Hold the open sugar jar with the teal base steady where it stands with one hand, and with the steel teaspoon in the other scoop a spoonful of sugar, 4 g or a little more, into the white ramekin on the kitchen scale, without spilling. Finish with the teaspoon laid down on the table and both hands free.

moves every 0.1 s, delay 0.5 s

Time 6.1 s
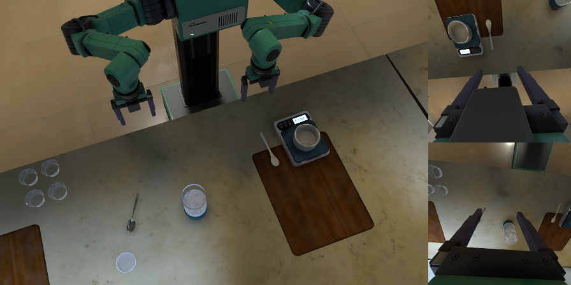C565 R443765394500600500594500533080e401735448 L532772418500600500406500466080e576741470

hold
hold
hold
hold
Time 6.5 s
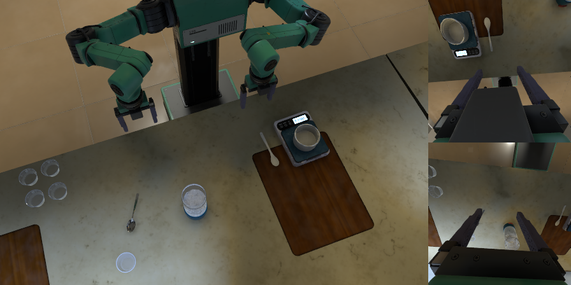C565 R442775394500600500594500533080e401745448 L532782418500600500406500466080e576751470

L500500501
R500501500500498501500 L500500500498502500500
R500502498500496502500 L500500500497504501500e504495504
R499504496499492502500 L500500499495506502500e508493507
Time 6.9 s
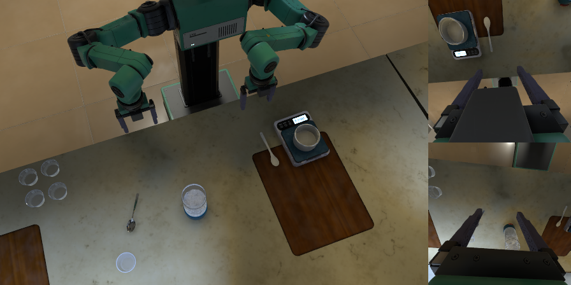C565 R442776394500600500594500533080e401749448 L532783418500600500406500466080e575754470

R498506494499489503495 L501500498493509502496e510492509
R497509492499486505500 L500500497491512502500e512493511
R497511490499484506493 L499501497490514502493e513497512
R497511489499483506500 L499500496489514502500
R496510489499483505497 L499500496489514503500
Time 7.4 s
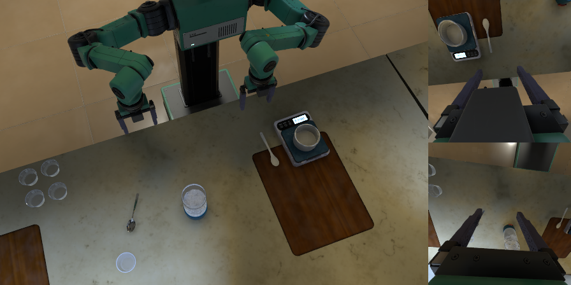C565 R442777394499600500593501536080e402749447 L532783418500600498405499469080e576754471

R496510489499483505500 L498501496489515503500
R496511489498483506500 L498500496489515503496
R497511489498483506500 L498500497490514503500
R497510489499483506496 L498500497489514502500
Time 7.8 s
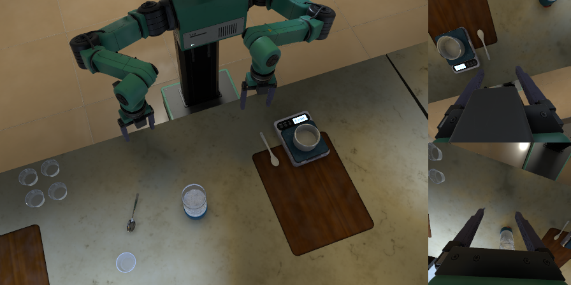C565 R441781390493600499584507554073e403749445 L531784416496599486401494486073e582751476

R496510489499483506500e502500498 L498499497489515502500
R497510489499482505497e501500499 L498500497489515503495
R497510489499482505500 L498500497489514503500
R497511488498483506500 L498499497489514502500
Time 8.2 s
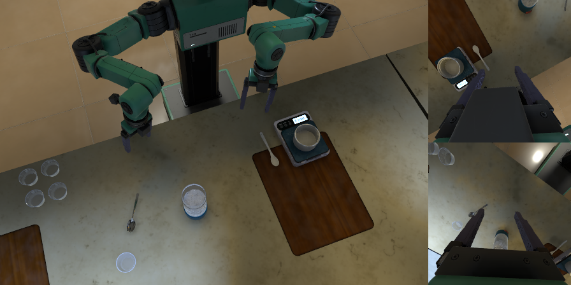C565 R439786384485599495566514574070e405751444 L531784413487595471401490510069e587755480

R497511488498483506500 L498499497489515502500
R497510488499483505495 L498500497489515503496
R496510488499483505500 L497500498490514503500
R497510489498483506500 L497499498490514503500
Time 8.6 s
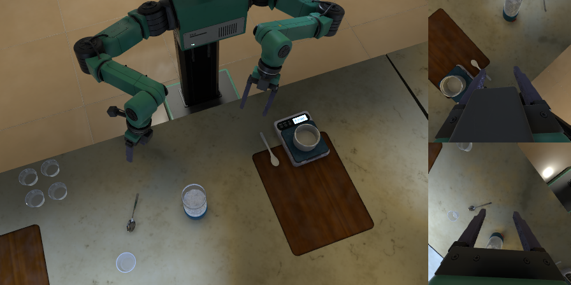C565 R437791379479597489542519589063e405751443 L529784412476589461406490533064e592759485

R497510489498483506500 L498499498489514503500e505506511
R497510488499483505495 L497499498489514503495
R497510488499483505500 L497499498489515502500
R497511488499483505500 L498499498489515502500
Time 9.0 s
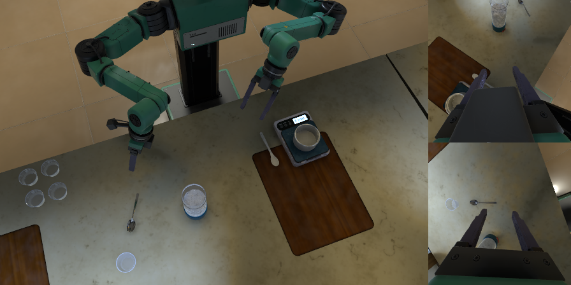C565 R436796373475595482516523596058e406753442 L528785410463581453417494555060e595764491

R497511488499483505500 L498499499489514503500
R498509489498484505500 L497499499490513503500
R499505494499490504500 L499499500493508501500
R499501499499497501497 L500499501497503500497
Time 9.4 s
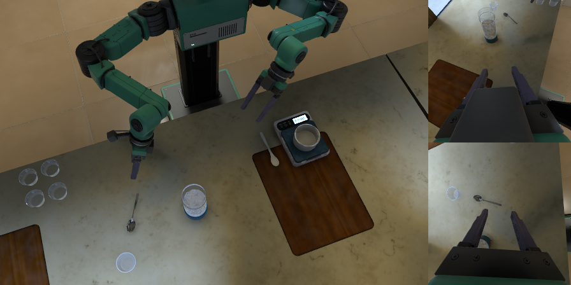C565 R434801368473593475492524597053e405755442 L527785408452572451428500570055e597767496

hold
R500498502500500500500
hold
hold
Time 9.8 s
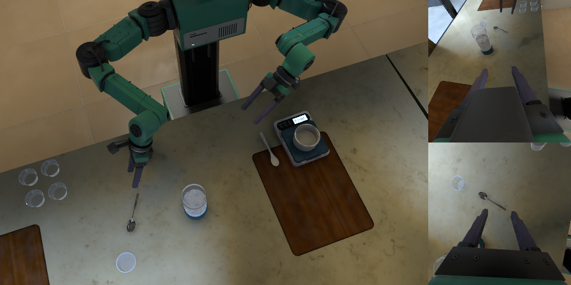C565 R433806362473590466463523590053e405757442 L526785407437561453447511584055e598770498

hold
hold
hold
R500499502 L500499503
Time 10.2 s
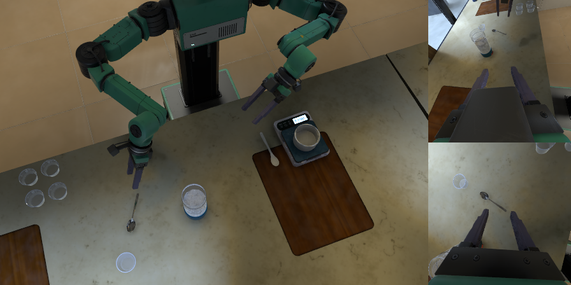C565 R433807361473590465460523589050e405757442 L526784407436560453450513585052e598771498

hold
R500498502
L500499501
hold
R500500500500499500500 L500499501500501501500
R499504495499493502500e500499500 L499499500496506501500
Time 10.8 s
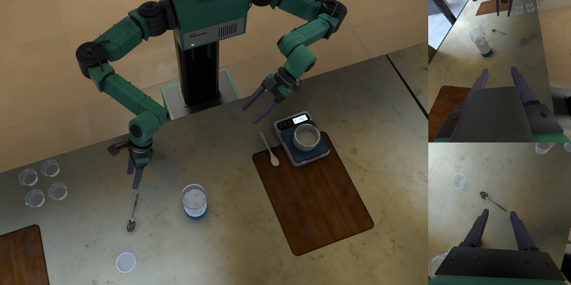C565 R433807361473590465460523589050e405757442 L526784407436560453450513585052e598771499

R498508491499486505496e500499500 L498499500491512502496
R498510488499483505500 L497499500489514503500
R498511488499482505494 L497499500489515503494
R498510489499483506500 L498499499489515502500
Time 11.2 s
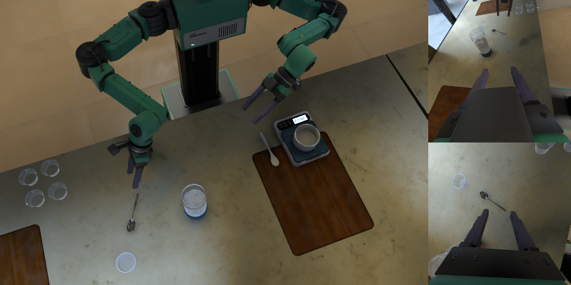C565 R433806361473590465460523589050e404757443 L526784407436560453450513585052e598771499

R498510489499483506497 L498499500489515502500
R498511488499482505500 L498499501489514502500
R498510488499483505500 L498500501489514503496
R498509489498483505500 L498499500489515503500
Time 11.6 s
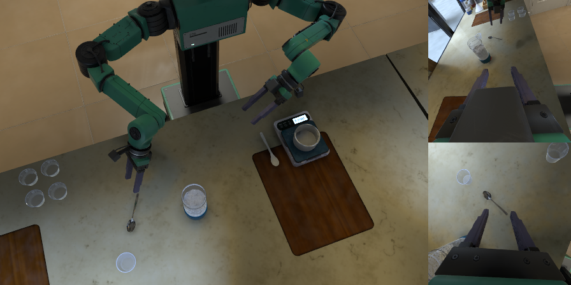C565 R432810357475588460444521580048e404757443 L525784407427554457462521590048e598773499

R499510489498483505495 L498500500489515502497
R498510488499483505500 L498500501489514502500
R498511489499483505500 L498500501489514502500e489503484
R498510489499483505500 L499500501489515502500
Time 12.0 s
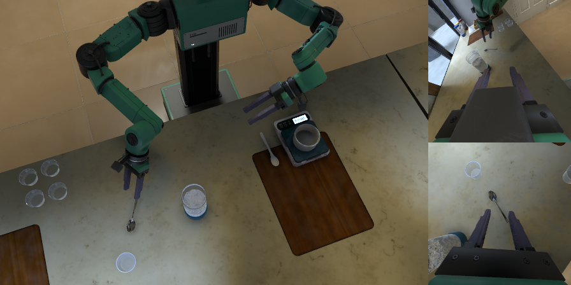C565 R431815352479586453423515562041e404759443 L524784407417545466482535592046e596777496

R498511490499484505496 L499499501489515502496
R500514492499486505500 L499499501489514502500
R500516494499489504500 L499500501490514502500
R499517496499492502500 L500501502490514502500
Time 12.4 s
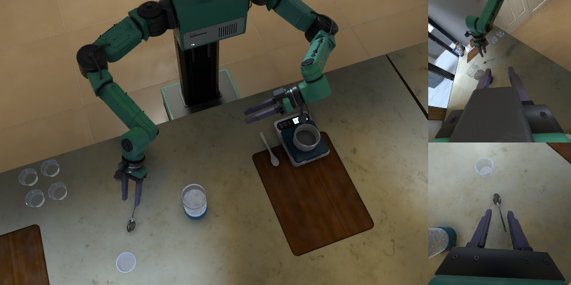C565 R430820346485584448409509540036e404761443 L523784406409537479500550587039e591781490

R500516498499495501500 L499501502489515502495
R500512500 L499500501489515502500
R500508501 L500500501489514502500
L500501502491512502500
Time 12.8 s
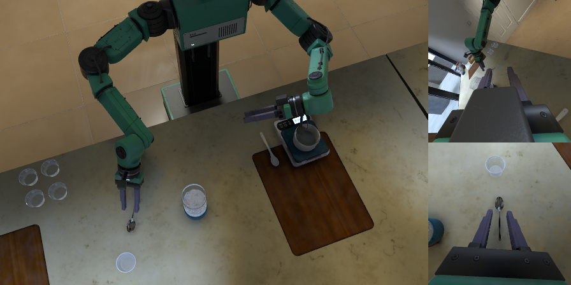C565 R430826341492583444402502517032e404762442 L523785406405531494517564575035e586781482

R501500502 L500501503492510502500
L500500503494508501500
L500499502496505500497
L500499502498502500497
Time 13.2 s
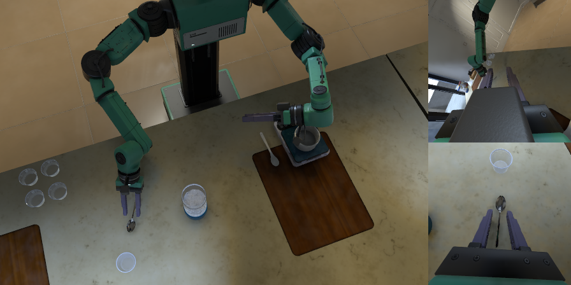C565 R429833340494582443400500509032e406765441 L522785406405528511529575559030e577779473

L500499502500500500497
L500499503500500500500
L500499503
hold
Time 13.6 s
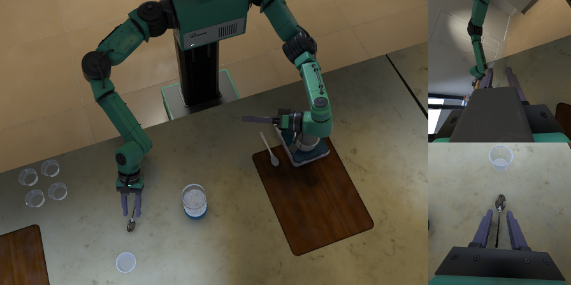C565 R429834340495582443400500509032e406765441 L522786406407527523535583544030e569773467

hold
hold
hold
L501499504
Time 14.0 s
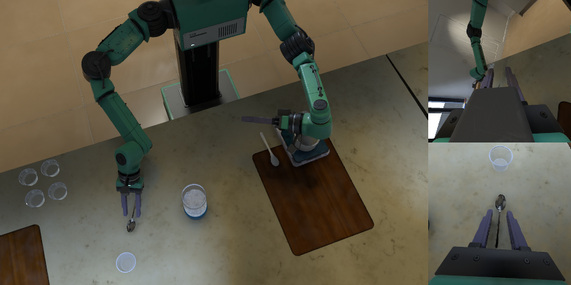C565 R429834340495582443400500509032e406765441 L522786406407528525536583542027e567771465

hold
hold
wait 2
R500500503500501500500
R501502504500502500500
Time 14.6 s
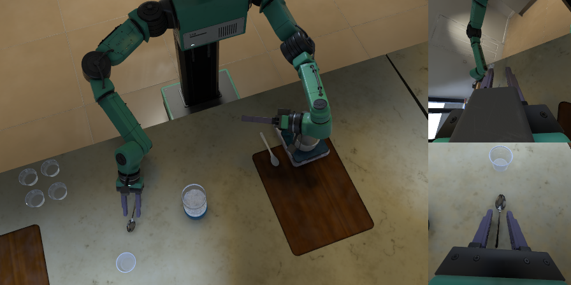C565 R429834340495582443400500509032e406765441 L522786406407528525536583542027e567772466

R500504504500502500500
R500504503
R500504502
R501504501
R501503501e503499498
R500503502e503498497
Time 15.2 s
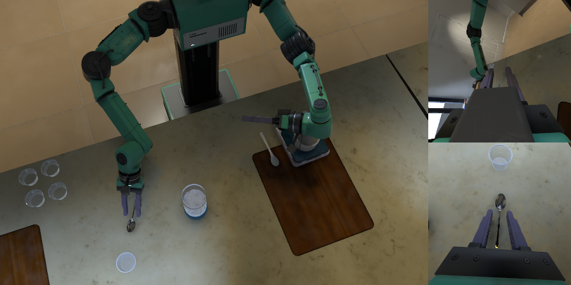C565 R429835340494582443401500511032e406765441 L522786406407528525536583542027e568772466

R500502501
R501502501
R501503502
R500503502
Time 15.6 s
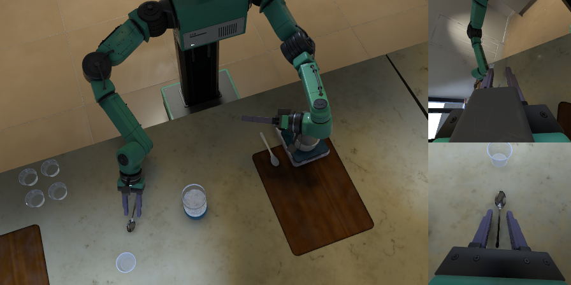C565 R429837341493582443401500512032e406766441 L522786406407528525536583542027e568772466

R500503501
R500505501
R500499501500500500500
hold
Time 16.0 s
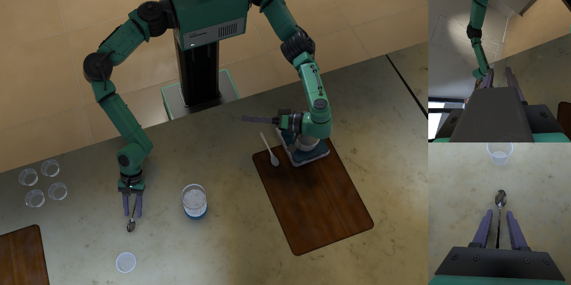C565 R429839341493582443401500512032e406766441 L522786406407528525536583542027e568772466

hold
hold
hold
hold
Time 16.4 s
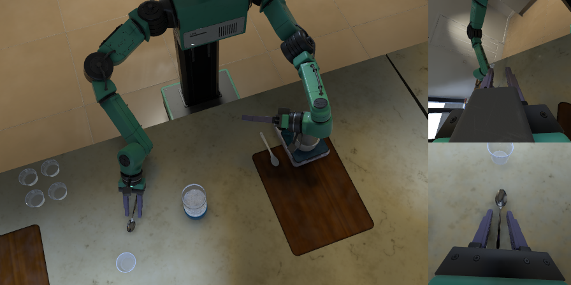C565 R429839341493581442401500511032e407766440 L522785407407528524536583542027e568772466

R500499501500500500468
hold
hold
hold
hold
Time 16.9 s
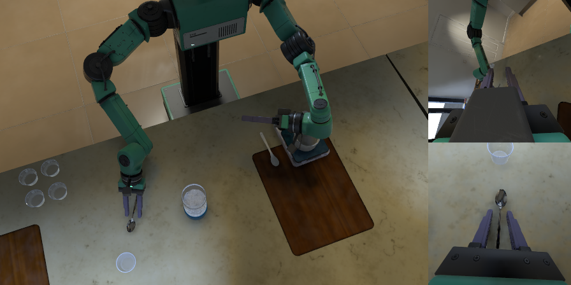C565 R429839341493582443401500511032e406766441 L522786406407528525536583542027e568772466

hold
R500495502
R501490502
R504483504501501500500
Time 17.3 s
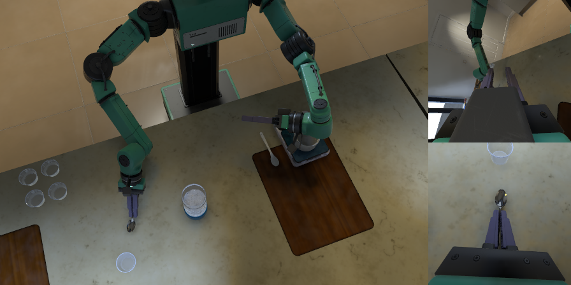C565 R429839341493582443401500511004e406766441 L522786406407528525536583542027e568772466

R507478507502502499500
R514474513503503498500
R522474519505505498500
R531477526508508498500
R537480532510509497500
R540481535510509496500
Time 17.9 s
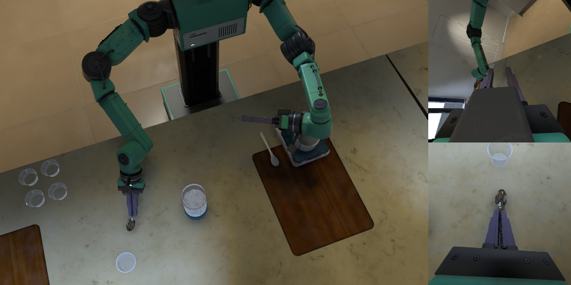C565 R430836341493582443401500512004e405765441 L522786406407528525536583542027e568772466

R541481536510510496500e512488491
R541481536511510496500e517485488
R541481536511510496500
R542481536510510496500
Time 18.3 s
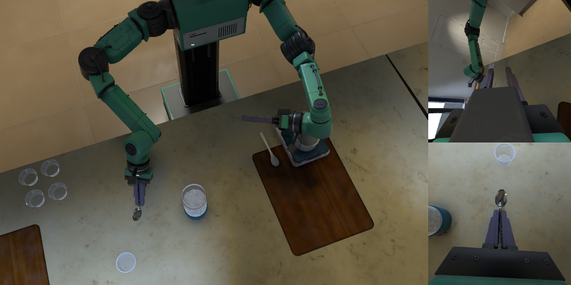C565 R439826349492586450402502520004e405761442 L522786406407528525536583542027e568772466

R542481536510510496500
R542481537511510496500
R542480537511510495500
R542480536511510495500e524488491
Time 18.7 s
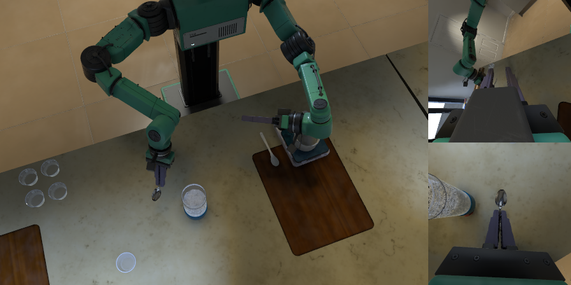C565 R456818364491593464406505534004e409757439 L522786406407528525536583542027e568772466

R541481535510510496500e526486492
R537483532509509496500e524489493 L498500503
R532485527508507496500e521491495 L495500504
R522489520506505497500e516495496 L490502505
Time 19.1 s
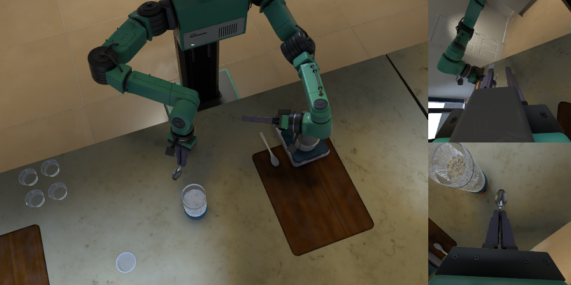C565 R474810379493597479412504548004e417752434 L522786406407528525536583542027e568772466

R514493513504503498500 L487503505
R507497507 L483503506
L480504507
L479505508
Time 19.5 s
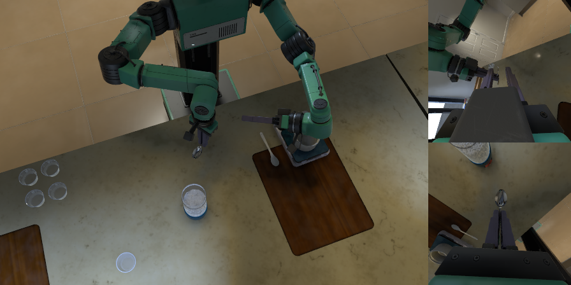C565 R491802393497600493420502561004e426747431 L522786406407528525536583542027e568772466

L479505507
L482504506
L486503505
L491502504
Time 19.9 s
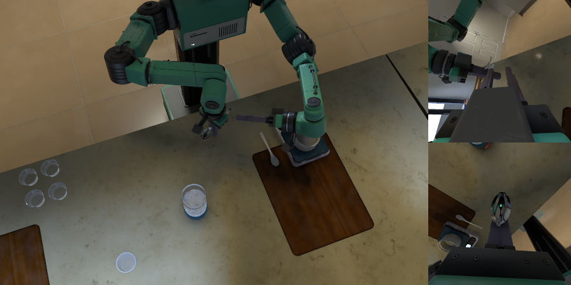C565 R498799399500600500424500565000e431745430 L517787408407528524536583542027e569777468

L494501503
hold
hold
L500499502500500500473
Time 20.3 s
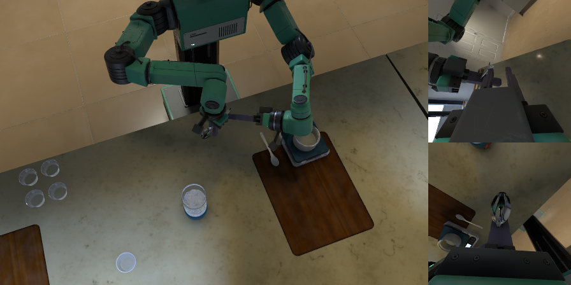C565 R498799399500600500424500565000e431746430 L508790410407528525536583542027e570782470

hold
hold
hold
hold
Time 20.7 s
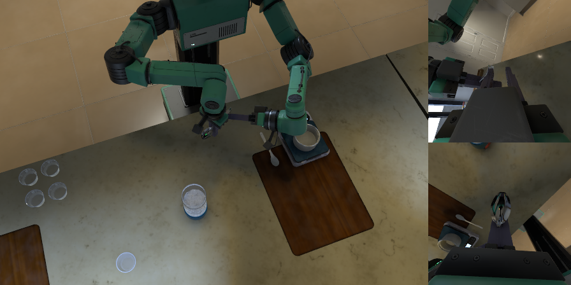C565 R498799399500600500424500565000e431746430 L505790411407528525536583542027e569784470

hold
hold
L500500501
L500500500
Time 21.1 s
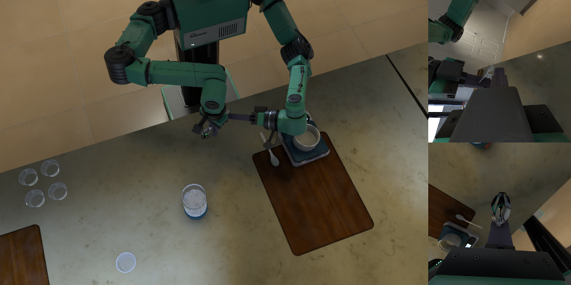C565 R498799399500600500424500565000e431746430 L505790411407528525536583542000e570784470

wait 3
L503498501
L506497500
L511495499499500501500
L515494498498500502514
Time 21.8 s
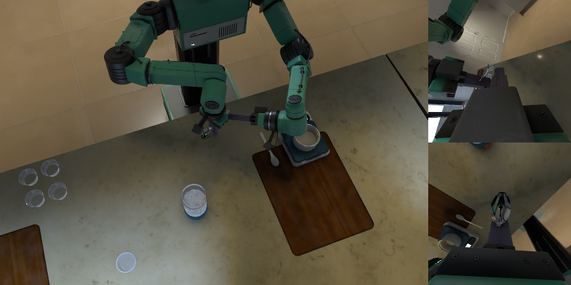C565 R498799399500600500424500565000e431746430 L505791411407528525536583542000e569783470

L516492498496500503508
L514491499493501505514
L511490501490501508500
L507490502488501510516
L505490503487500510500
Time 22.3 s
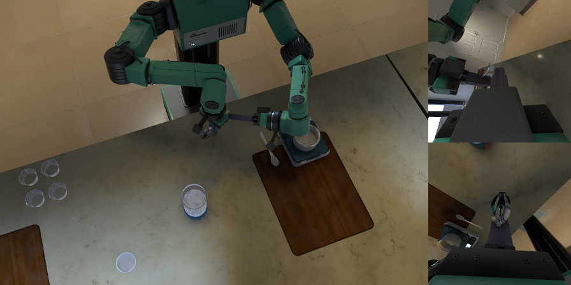C565 R498799399500600500424500565000e431746430 L508790410407527524535584542000e569782470

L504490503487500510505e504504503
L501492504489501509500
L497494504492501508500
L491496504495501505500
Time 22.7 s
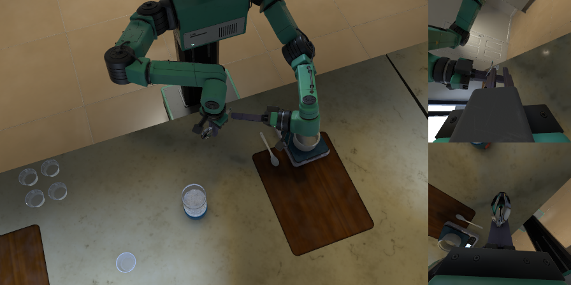C565 R498799399500600500424500565000e431746430 L514786409405522523529590533014e570782470

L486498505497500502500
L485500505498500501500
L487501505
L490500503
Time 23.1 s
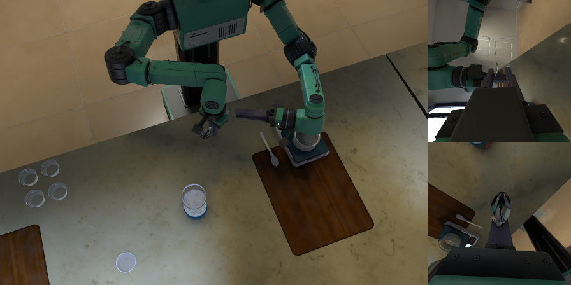C565 R498799399500600500424500565000e431746430 L516782410403512520515598515027e572784472

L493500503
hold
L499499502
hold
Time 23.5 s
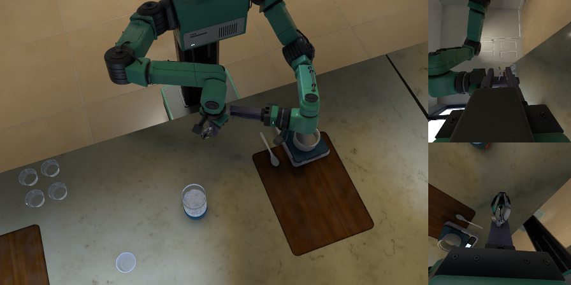C565 R498799399500600500424500565000e431746430 L511782411402508520510599509027e571788473

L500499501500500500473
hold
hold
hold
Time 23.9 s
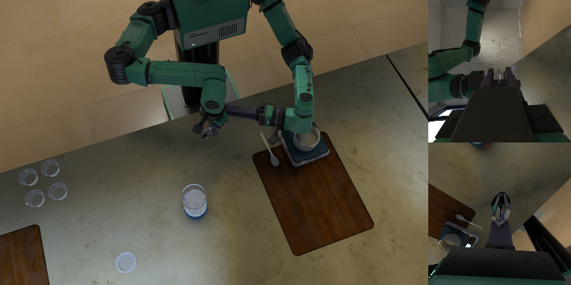C565 R498799399500600500424500565000e431746430 L507782412402508520510599509027e571789473

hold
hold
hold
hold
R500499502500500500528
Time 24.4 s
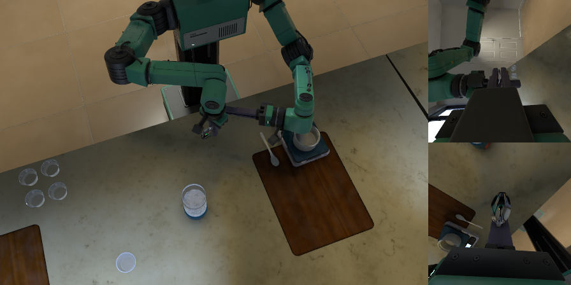C565 R498799399500600500424500565000e431746430 L507782412402508520510599510003e571789473

hold
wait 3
R502499499
L494499505
hold
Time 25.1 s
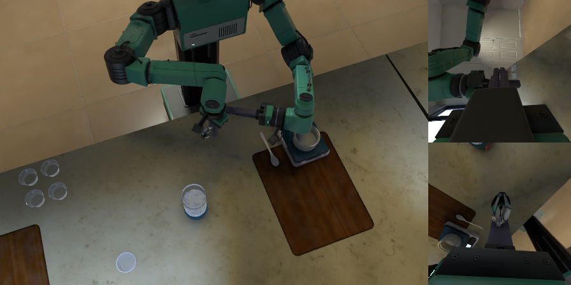C565 R498798399500600499424500565000e430746430 L507782412403508521511599510002e571789473

hold
R502499499501503501522
hold
hold
hold
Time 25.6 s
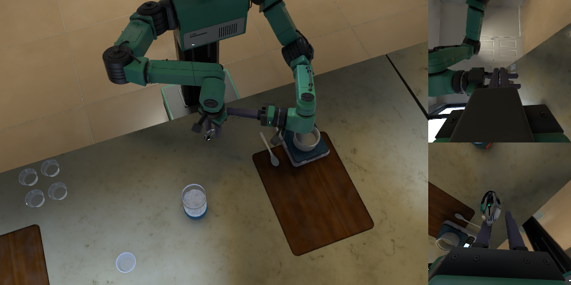C565 R497799399500600499422501563026e429746431 L509782411402509519511599510002e571788473

hold
hold
hold
hold
R503499499501507501500
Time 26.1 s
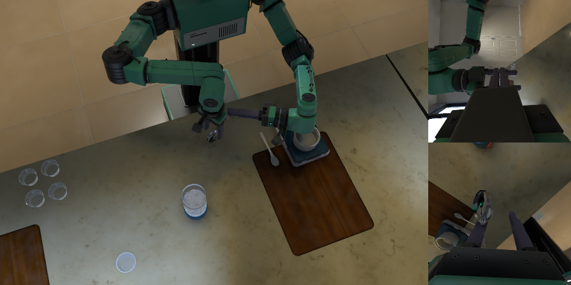C565 R497799399501600499421501561045e429746431 L509782410402509519511599510002e571788473

R504499499501509501500
R504499499502512501500
R504499500502515501500
R504499500501518501500
R505499500501520501500
R505499499502520502500
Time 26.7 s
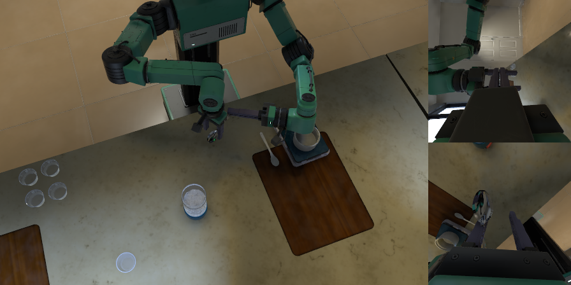C565 R497799400501600498422502562045e429746431 L509782411402509519511599510002e571788473

R505499499502521502500
R505499499501521501500
R504499500502520501500e509495499
R504499500502520501500
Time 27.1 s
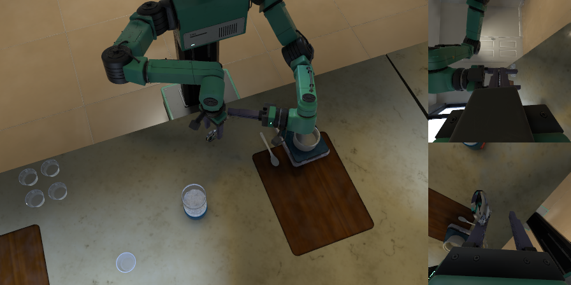C565 R498799400502600498431502573044e429746431 L510782410402509519511599510002e571788473

R505498500501521501500
R505498499501521500500
R504498499502520500500
R503498498502518500500
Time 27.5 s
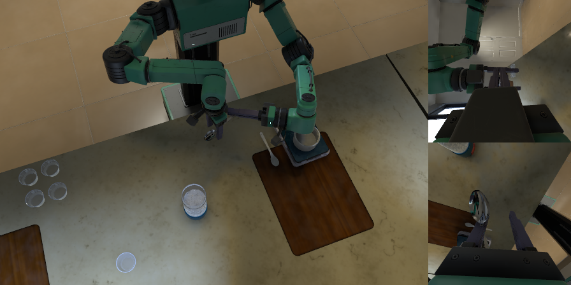C565 R499799401501600498448502585045e429745431 L509782411402509519511599510003e571788473

R503498498502516500500
R503498498502514500500
R501499501502509501500
hold
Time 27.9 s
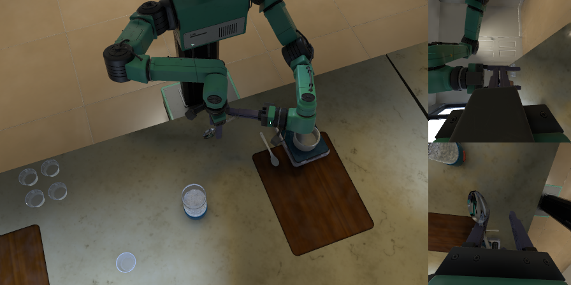C565 R499799402500600498467502595045e430744431 L509782411402509519511599510003e571788473

hold
hold
hold
L500499501500500500528
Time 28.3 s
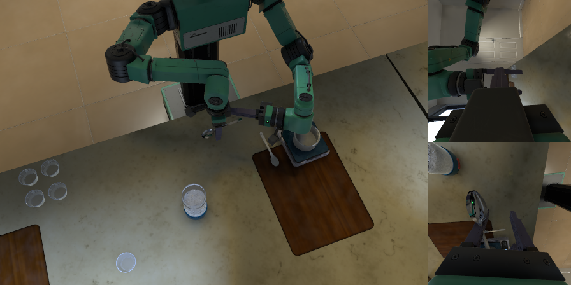C565 R500798401500600500485500599048e431744431 L507782412402508520510599509000e571789473

hold
hold
hold
R500499501500499500500
R499499502500498500500
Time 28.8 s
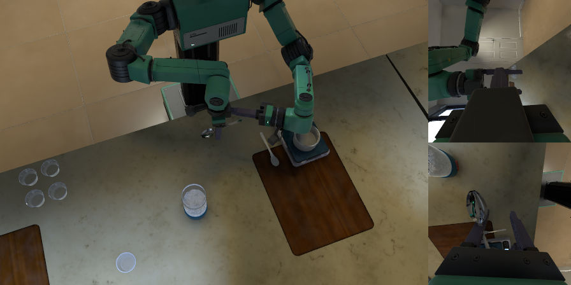C565 R500798401500600500487500599048e432744430 L507782412402508520510599510000e571789473

R498499502500496500500
R496499503499492500500
R495499503499489500500
R494499504500487500500
